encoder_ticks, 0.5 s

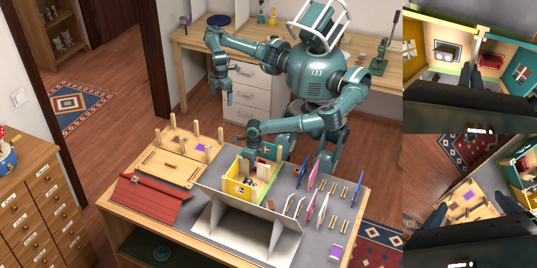R joints 123 58 -104 111 -69 97 -118, 400 -257 296, 0 1 -100, 17 98 1, 110. L joints 99 10 -111 75 -76 74 -14, 510 21 118, 0 0 -100, -97 -25 0, 5. Torso joints 433. Base. Camera 1546 820 1419, -52 -56 -65, -69 72 -6
3444,2710,864,3316,1264,3148,711,110,3170,2164,782,2906,1180,2884,1887,5,433,0,0,2048

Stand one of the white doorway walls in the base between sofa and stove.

3434,2724,858,3312,1248,3144,703,70,3170,2163,783,2904,1180,2885,1886,24,433,0,0,2048
